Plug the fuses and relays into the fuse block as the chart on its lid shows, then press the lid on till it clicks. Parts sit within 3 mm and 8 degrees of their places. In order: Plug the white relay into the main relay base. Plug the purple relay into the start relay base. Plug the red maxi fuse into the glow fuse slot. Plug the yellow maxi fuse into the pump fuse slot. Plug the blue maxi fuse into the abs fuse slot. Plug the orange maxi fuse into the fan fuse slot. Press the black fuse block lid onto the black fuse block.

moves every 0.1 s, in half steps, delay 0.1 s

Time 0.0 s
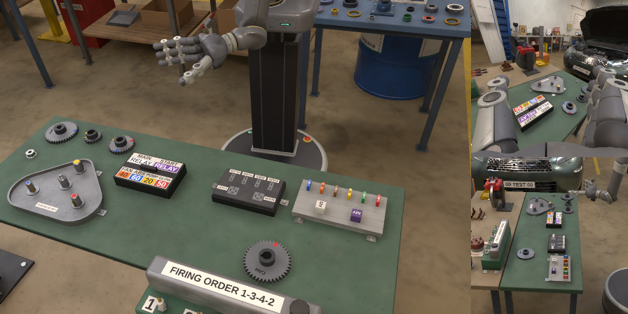C543 R445645512413508452452498587152t500408676i530590678m500590678r470590678e525544561

hold
B503500505
B510500517
B519501534
R501502496 B527501549
R503500495 B533502558
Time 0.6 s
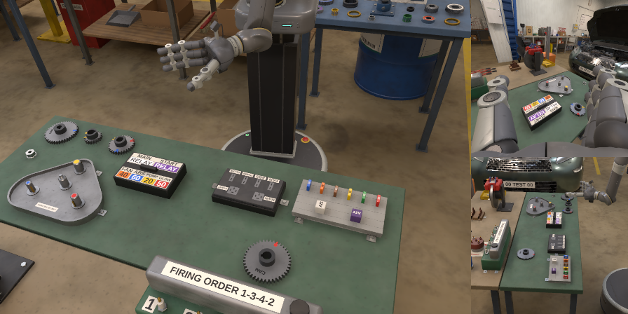C543 R455645498418508444443498582152t500408676i530590678m500590678r470590678e530544554

B536502564
R502500500 B537502566
B536502564
B532502557
B525501545
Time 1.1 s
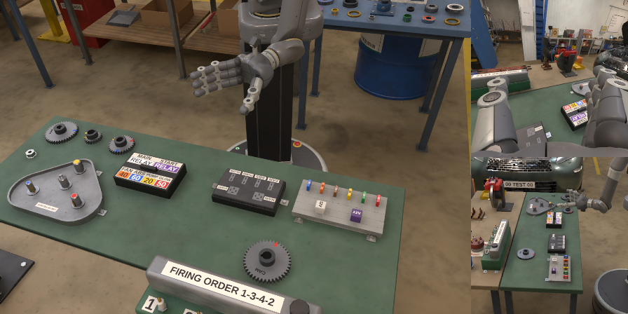C543 R486645468432508427427498568152t500408676i530590678m500590678r470590678e544544541

B517501530
R496498503 B508500514
R495498503
hold
hold
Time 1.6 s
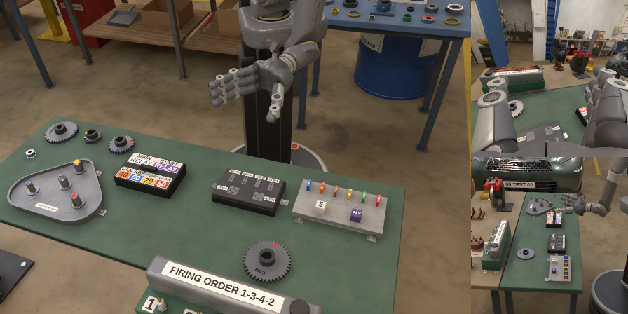C543 R496645460438508422422498562152t500408676i530590678m500590678r470590678e552544536

hold
hold
Ri500504498r500504498
Ri500515493r500515493
Ri500524487r500524487
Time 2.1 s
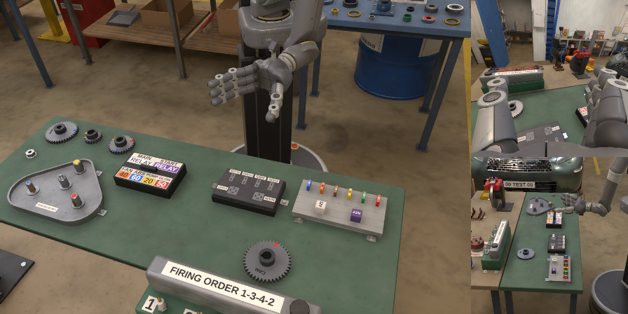C543 R496645460438508422422498562152t500408676i530593677m500590678r470593677e552544536

Ri500527483r500527483
Ri500520485r500520485
hold
hold
hold
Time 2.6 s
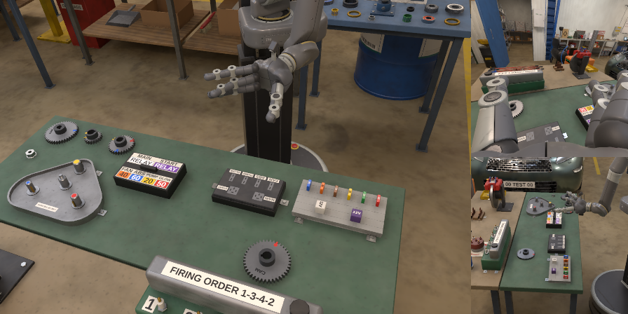C543 R497645460438508422422498562152t500407676i530623658m500590678r470623658e552544536

R511506494505490497500t500503500m500498500
R522516489509478496500t500511500m500489500
R528520488513472495500t500512500m500488500
R533524483517468495500t500510499m500490499
R535524483517464495500t500508499m500490499
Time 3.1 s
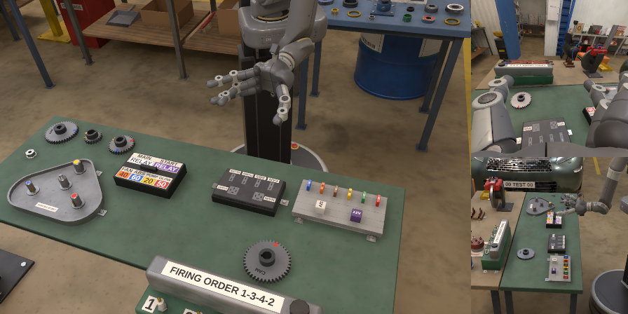C543 R503649457454518413411496546134t500420676i530624657m500577678r470624657e547541537

R533526483517464495500t500507500m500489500
R533526481520464496500t500506500m500488500
R533526479520464496500t500507500m500488500
R533526481520464498500t500507500m500488500
R533528481518464498500t500508499m500488500
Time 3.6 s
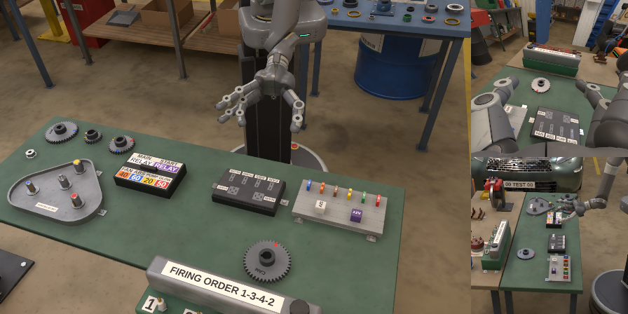C543 R512656452483533407402494516109t500429676i530624657m500561678r470624657e539539538

R533528479518464500500t500508499m500488500
R533528479520464500500t500509500m500488500
R533528479519466502500t500509500m500488500
R531530482519466504500t500510500m500488500
R533532479519464504500t500510500m500488500
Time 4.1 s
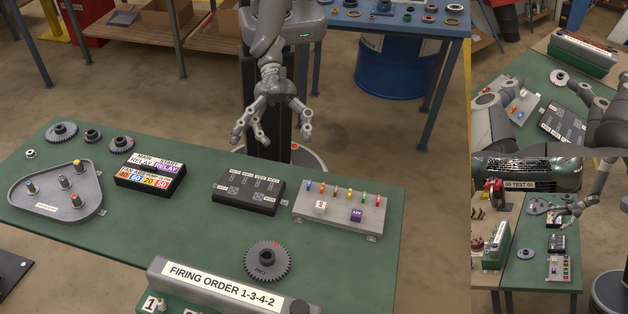C543 R522665446512548413402493482079t500440676i530624657m500543678r470624657e532539536

R531532480519464504500t500510500m500488500e488514480
R531532480518466507500t500512500m500495500
R533534479518466507500t500512500m500496500
R533534479516466509500t500512500
R529536480516464509500t500512500
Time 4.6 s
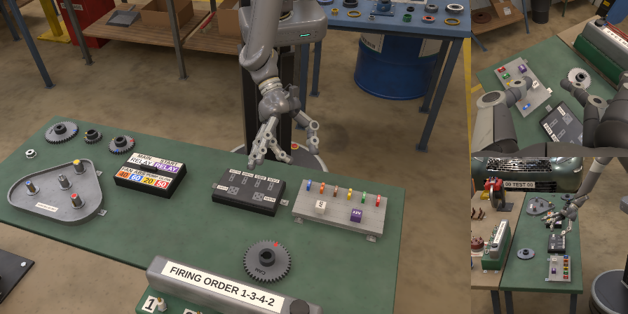C543 R531674441535563431413493450051t500456676i530624657m500531678r470624657e529543530

R529538482516464509500t500503500i500500501m500494499r500500501
R529540482515466511500t500515496i500497503m500475492r500497503
R529542482515466513500t500505500i500500501m500501500r500500501e519538464
R529544484515466513500t500513497i500497503m500489496r500497503e525542462
R527546484513466514500t500499501i500501499m500513503r500501499
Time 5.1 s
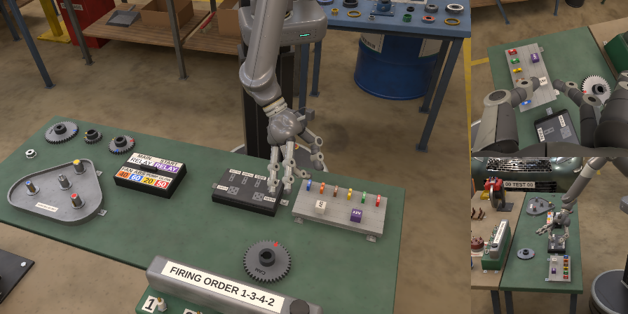C543 R540686436547576455435494424027t500469675i530624657m500520676r470624657e529551521

R523550483511466514500t500498501
R522554485509468515500m500511503
R520558488509472515500i500503497r500503497
R513554493506482509500
R505546497
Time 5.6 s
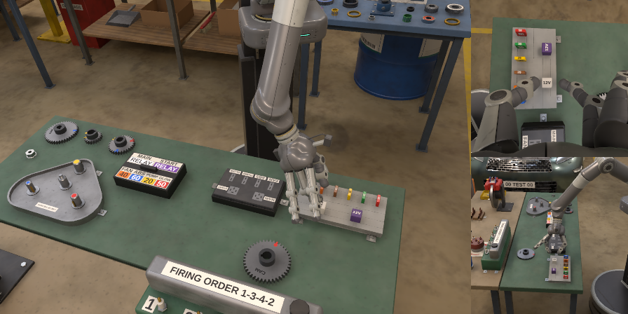C543 R546701433546585477461496408036t500469675i530622659m500529678r470622659e536566510

R500532500i500504496r500504496
R500520500
R500510500
hold
hold
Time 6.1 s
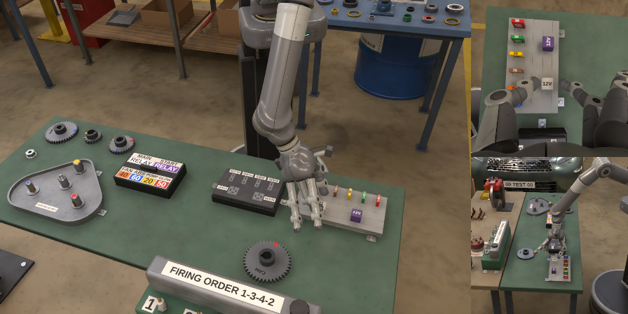C543 R546708432546586477462496408037t500469676i530622659m500529678r470622659e536572507

hold
R500514502
R498526502
R498528502
R500522500498500500500t500503500i500503498m500496500r500503498
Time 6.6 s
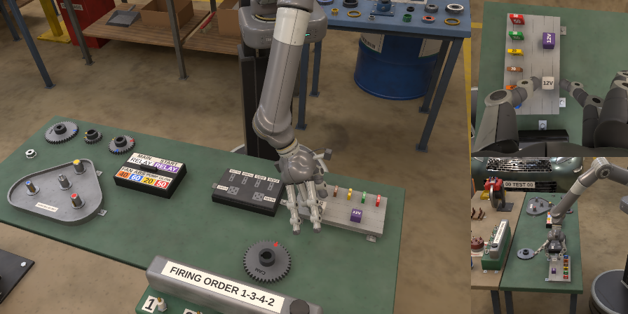C543 R546711433546586477462496408037t500469676i530622659m500529678r470622659e536574506

R500516500t500504500
R498510500t500504500m500496500
R498506500t500504500m500496500
Rt500504500m500496500
Rt500504500m500496500
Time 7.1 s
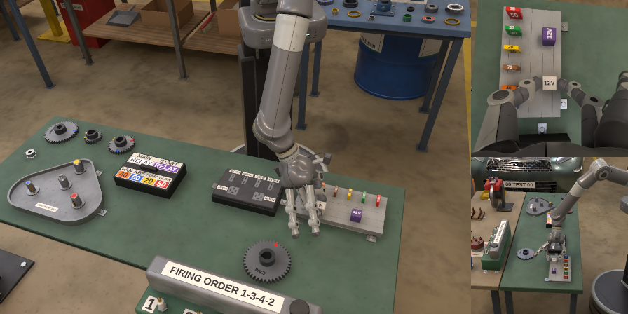C543 R546715433546586477462495408027t500474675i530624657m500524678r470624657e536577504

Rt500500501m500499500
Rt500502499i500498502m500495498r500498502
Rt500505498i500493506m500490497r500493506
R500496500t500511496i500493506m500483494r500493506
R500478502t500522490i500492506m500467484r500492506
R496456503500504500500t500535482i500492506m500451469r500492506
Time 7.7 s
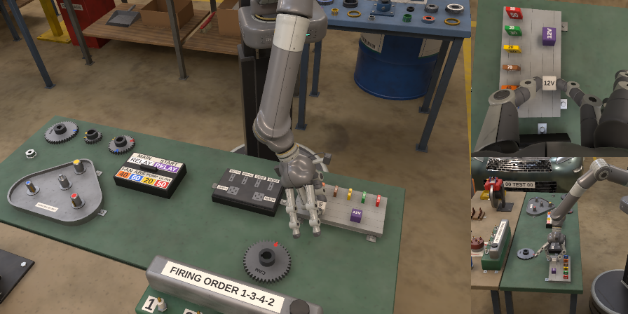C543 R546715433546586477462495408023t500475675i530619661m500521677r470619661e536576504

R475446509500522500500t500537480i500492506m500448465r500492506
R452450516500540500500t500537481i500492505m500447465r500492505
R443470520500554500500i500492505r500492505
R443490520500562500500i500492505r500492505e501462526
R447500521500564500500i500492505r500492505e509472523
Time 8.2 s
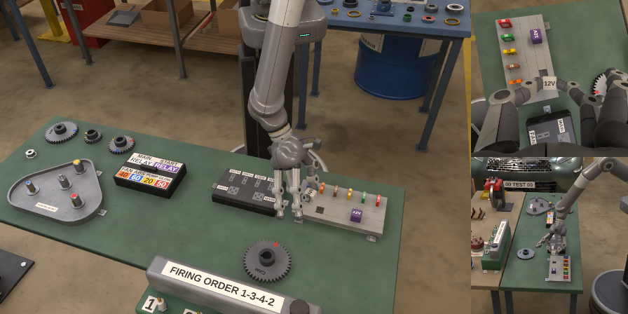C543 R535703436536585462433495426020t500477674i530606671m500521677r470606671e535562513

R451502520500566500500e516478519
R451500520500566502500e526484517
R453500518500566502500e540490515
R454500515500566502500e549498513
R452502514498564502500e557506511
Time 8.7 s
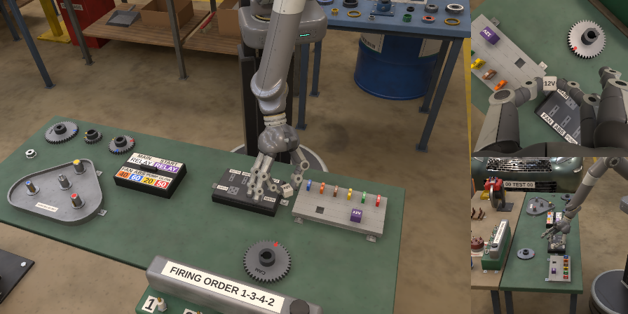C543 R521703441506586449402495480020t500477674i530599675m500521677r470599675e542557518

R448502515498564502500e557512509
R446502515500562502500e550514506
R451506512500550502500e535516499
R461510508500536502500e521518494
R476514505500518502500e513518491
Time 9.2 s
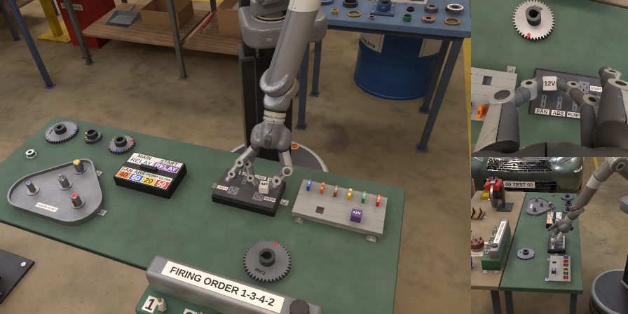C543 R507704445480586452405495530020t500477674i530599675m500521677r470599675e551560519

R494512499
R502510498498500500500
R502508500
hold
hold
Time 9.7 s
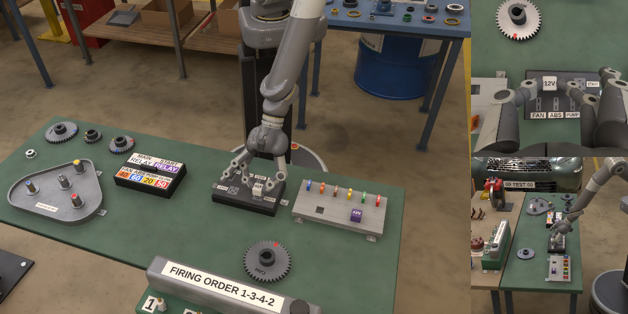C543 R504707446476585454408494538020t500477674i530599675m500521677r470599675e553563517

hold
R500502500502502500500
R500504500502504502500
R500506498
R500510500
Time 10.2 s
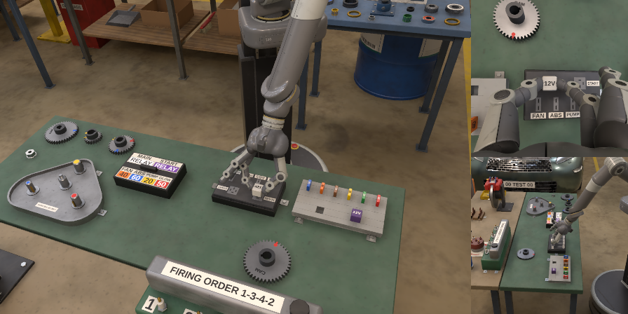C543 R504708445474586455408493539020t500477674i530599675m500521677r470599675e554564517

R498510500
R498508500
R500506500
hold
hold
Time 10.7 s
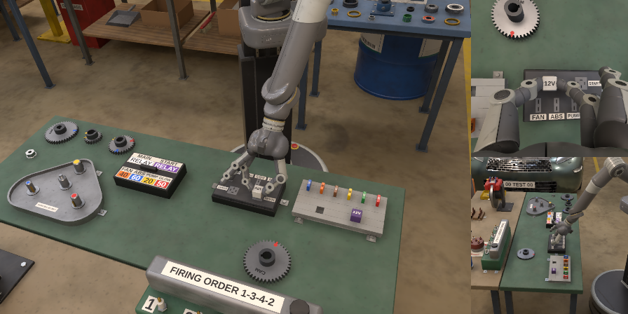C543 R504709446474585455408494540020t500477674i530599675m500521677r470599675e555566516

R500510500
R500516500500502502500
R500522500503502504500
R500526500503502504500
R500530500503502504500
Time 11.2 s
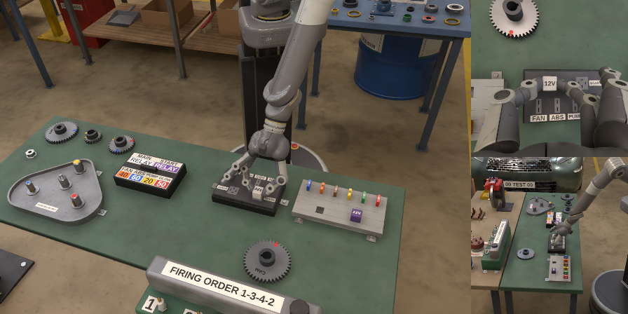C543 R504710445473585455409492541020t500478674i530599675m500521677r470599675e556567515

R500528500
R500516502
R498506502
R498500502
R500496502
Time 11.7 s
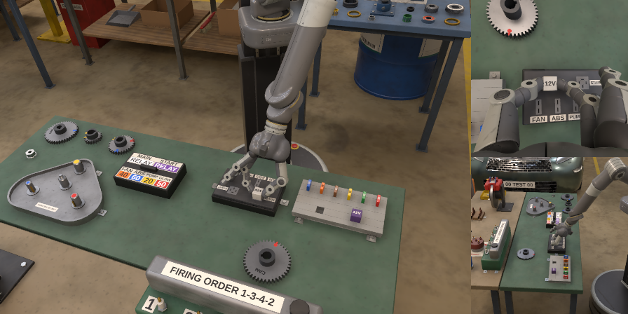C543 R504711445471585456409491541020t500478674i530599675m500522677r470599675e558569515

hold
R500496500
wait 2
Rt500519492m500469486
Rt500501500m500499500
Rt500499500m500501500
Rt500498500m500501500
hold
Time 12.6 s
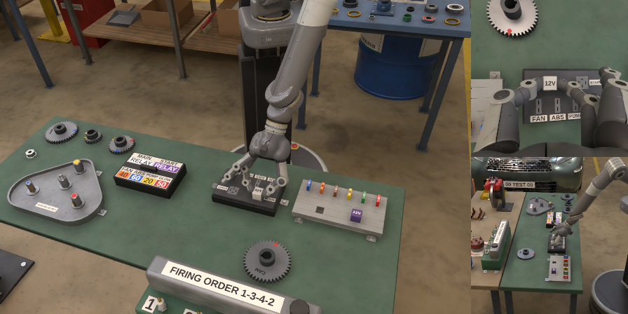C543 R504711446471585456409491541024t500476675i530599675m500524678r470599675e558568516

hold
R500488502t500498499m500501499
R504468501
R523458493500488500500m500501499
R554462483500470500500t500499501i500511493m500502500r500511493
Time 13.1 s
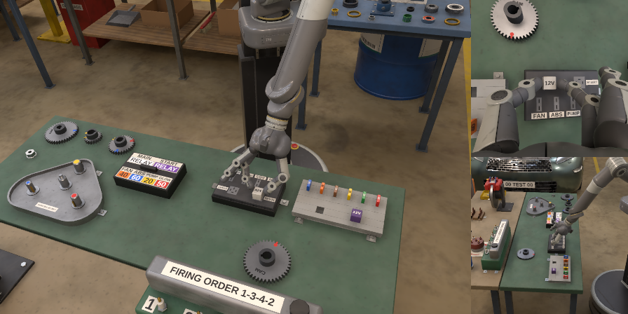C543 R507705445473585455408491538028t500473674i530599675m500525677r470599675e556563519

R573476477500456500500t500496502i500515490m500504501r500515491
R579490476500446498500i500516490r500516490e470480504
R575498475499442496500t500497501i500514490r500513490e456486495
R571500476499440496500i500510492r500507494e442490487
R569502476499438496500m500501500r500508493e429492484
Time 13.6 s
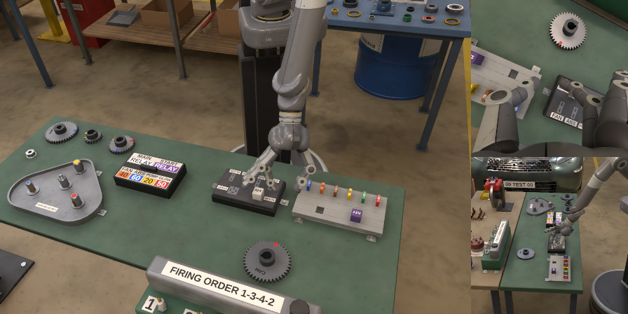C543 R528702438498585448401491489035t500470675i530620661m500529678r470617664e548557520

R569502476501440496500t500499500i500505496r500507494e421498481
R563500477501442496500i500505496r500508493e421504481
R558498476501446496500i500503497r500504496e439510480
R558500476501448496500r500502498e473520479
R566502474501444496500i500502498e500530478
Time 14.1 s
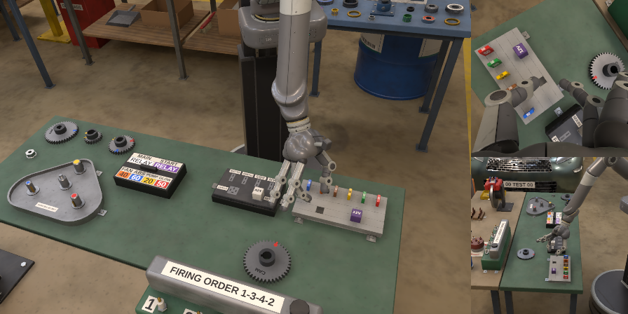C543 R544701432525585454418493443037t500469675i530623659m500529678r470624657e534558516

R576502473502442498500
R580502472502444498500i500504496
R578506472502448498500
R559518478502462498500
R538528486500480498500i500503497
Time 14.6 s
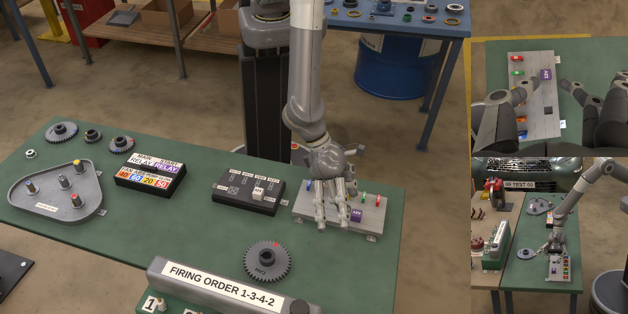C543 R565703425546585474457496410037t500469675i530622660m500529678r470624657e538568509

R517526495500492498500i500503497
R506516499
R500508498
hold
R498500500i500503497
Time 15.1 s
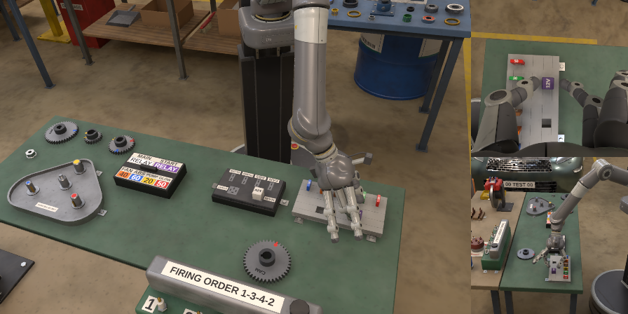C543 R569708424548585477462496407037t500469675i530621660m500529678r470624657e539576506

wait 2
R500502500i500503497
R500512500498500502500
R498524502i500503497
R498528502i500503497
R500522500t500503500i500506495m500496500
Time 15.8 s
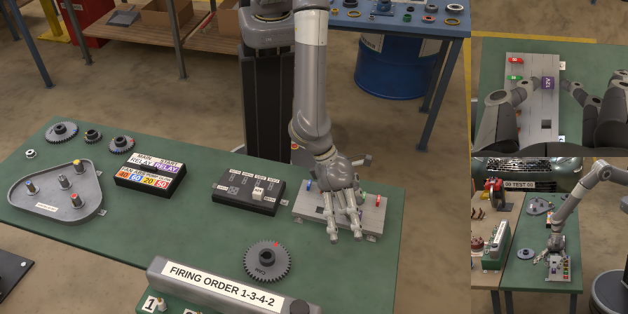C543 R569712424547585477462495407037t500469675i530618663m500529678r470624657e539578504

R500514498t500504500m500495500
R500510500m500495500
R500506500t500504500i500503497m500495500
R500502500t500504500m500495500
R500500500t500504500m500495500
